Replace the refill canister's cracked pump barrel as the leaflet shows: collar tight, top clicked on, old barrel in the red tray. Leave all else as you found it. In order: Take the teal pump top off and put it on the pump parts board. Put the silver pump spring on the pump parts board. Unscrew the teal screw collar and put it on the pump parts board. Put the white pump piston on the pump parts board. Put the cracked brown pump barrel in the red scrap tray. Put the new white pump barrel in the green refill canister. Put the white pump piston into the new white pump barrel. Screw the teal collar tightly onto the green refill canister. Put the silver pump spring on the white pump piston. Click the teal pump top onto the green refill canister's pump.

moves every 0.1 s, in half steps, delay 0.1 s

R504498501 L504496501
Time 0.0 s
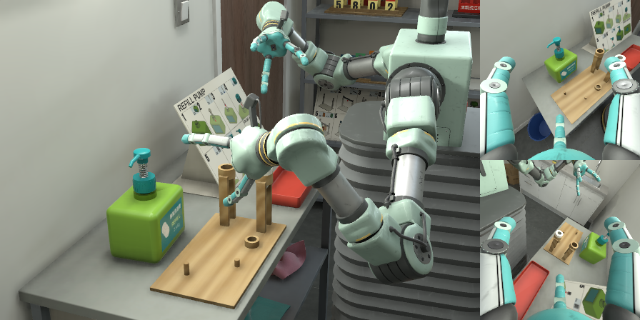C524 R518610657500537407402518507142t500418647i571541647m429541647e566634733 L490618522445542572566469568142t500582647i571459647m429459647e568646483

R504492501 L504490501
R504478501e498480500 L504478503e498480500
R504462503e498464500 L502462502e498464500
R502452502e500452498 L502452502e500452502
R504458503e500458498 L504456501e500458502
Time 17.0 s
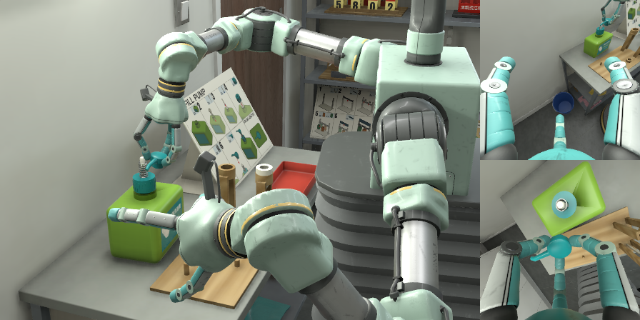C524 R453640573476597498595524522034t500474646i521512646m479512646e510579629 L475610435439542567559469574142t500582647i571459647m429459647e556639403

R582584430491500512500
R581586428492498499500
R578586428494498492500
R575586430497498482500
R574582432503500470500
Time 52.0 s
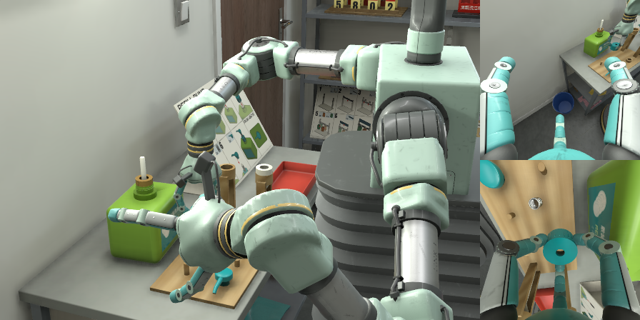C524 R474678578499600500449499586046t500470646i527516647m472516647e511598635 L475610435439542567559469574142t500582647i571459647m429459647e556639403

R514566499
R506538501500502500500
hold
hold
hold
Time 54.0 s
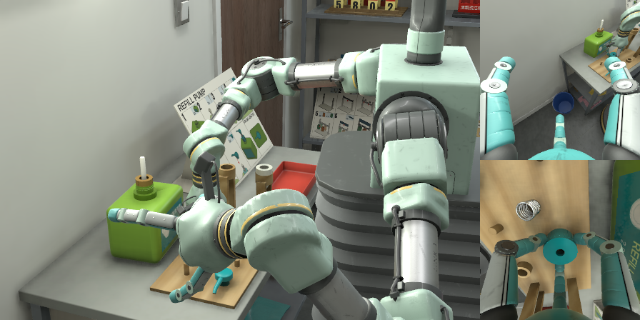C524 R477694577500600500453500588050t500467647i529517647m470516647e511610633 L475610435439542567559469574142t500582647i571459647m429459647e556639403

R500414503500512503500t500492500i507504500m494504500
R495394504500524503500
R485382506498540504500
R472378509497554510500e503442510
R457376513496564511500e504446509
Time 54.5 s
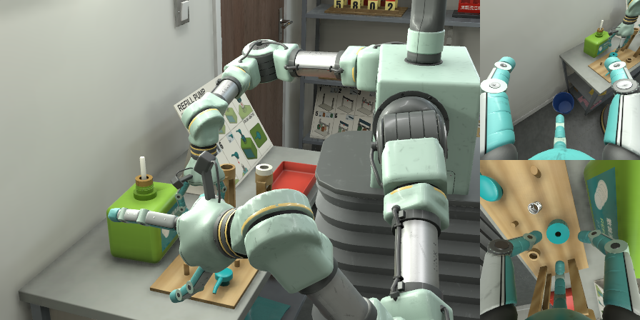C524 R475675577498600500467499594066t500459647i535521647m465520647e511600635 L475610435438542567559469574142t500582647i571459647m429459647e556639403

R445376517496570511500
R439374516495572506500
R435376517495572504500
R432378516496570498500
R429384519496570495500
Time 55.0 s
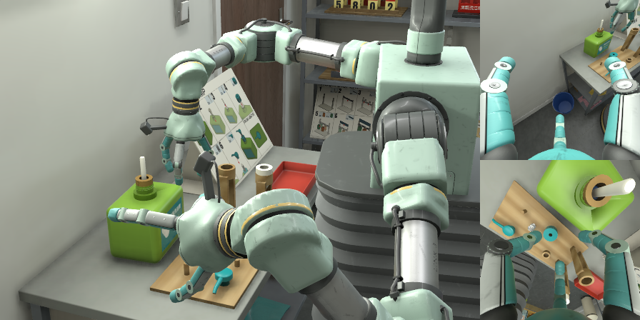C524 R462648580492600500518502598066t500459647i536521647m464521647e512587635 L475610435438542567559469574142t500582647i571459647m429459647e556639403

R420404520497566492500
R410428523497562490500
R414462523498554491500
R426492518500544493500
R452518513500530497500
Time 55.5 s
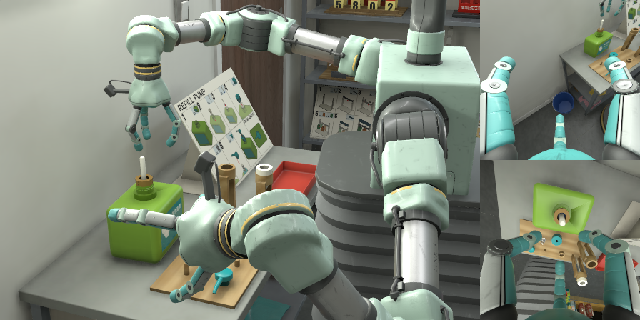C524 R444632584499600500561501579066t500459647i536521647m464521647e507577622 L475610435438542567559469574142t500582647i571459647m429459647e556639403

R477538510
R496534505
R504522505
hold
hold
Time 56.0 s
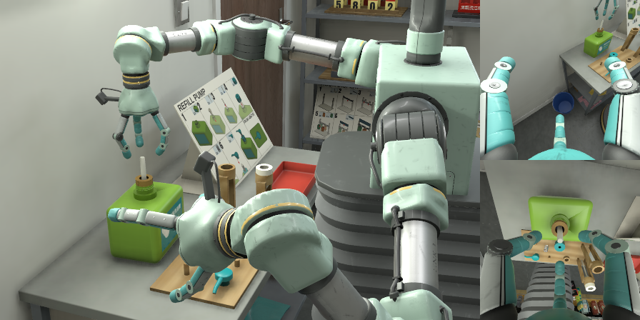C524 R439638586500600500568500573066t500459647i536521647m464521647e504580616 L475610435438542567559469574142t500582647i571459647m429459647e556639403

hold
R503516500t500506500i495497500m506497500
R501536502t500512500i489494500m511494500
R501554502t500512500i489494500m511494500
R501560502t500512500i489493500m511493500
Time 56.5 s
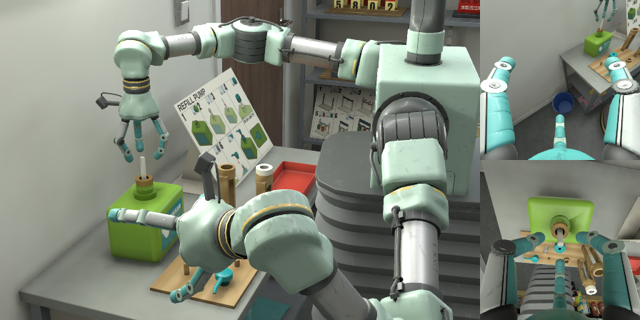C524 R439642586500600500568500573052t500467647i530517647m471517647e504582616 L475610435438542567559469574142t500582647i571459647m429459647e556639403

R503552500t500503500i496497499m504497499
R504540502t500506498i492495497m509495497
R504522502t500501499i499499499m502499499
Rt500505499i495497499m506497499
Rt500501501i500500501m499500501
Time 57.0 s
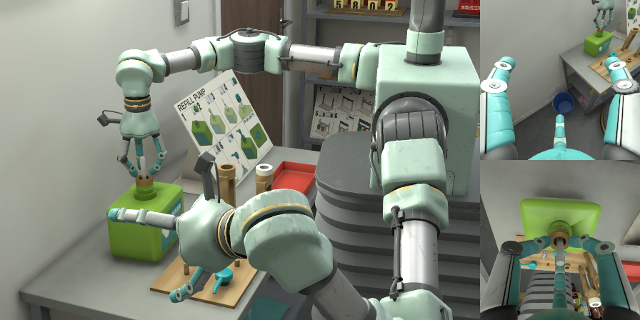C524 R439652586500600500568500573031t500476645i520512645m481511645e503589616 L475610435439542567559469574142t500582647i571459647m429459647e556639403

Rt500501500i498499500m502499500
Rt500504499i494496498m507496498
Rt500503501i498499501m502499501
Ri498499501m502499501
Rt500502501i499500502m502499502
Rt500505500i497498500m504498500
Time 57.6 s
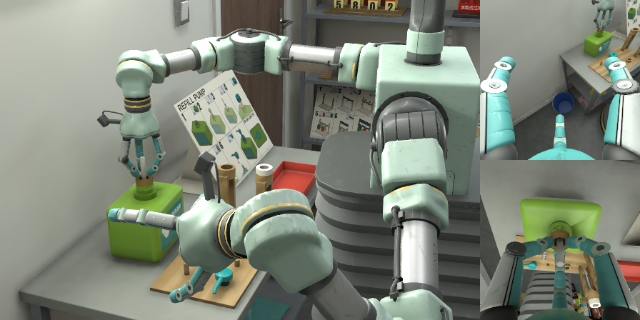C524 R439652586500600500568500573022t500480646i517510646m484509646e503589616 L475610435439542567559469574142t500582647i571459647m429459647e556639403

Rt500505500i496498500m505498500
Rt500505500i496497500m505497500
Rt500505500i496498500m504497500
Rt500505500i496498500m505497500
R503492500t500501500i495498500m501499500
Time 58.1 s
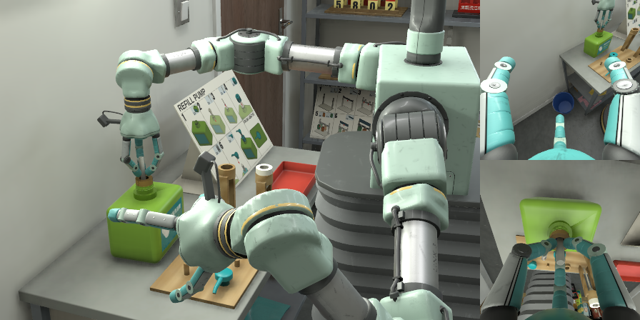C524 R439652586500600500568500573011t500486647i512507647m490506647e503589616 L475610435439542567559469574142t500582647i571459647m429459647e556639403

R504472502t500503498i495497498m506497497
R504448502t500507496i490494494m511493493
R504424502t500510494i489493492m513493491
R507416500t500508496i491495494m510494494
R522428499500498503500i492495495
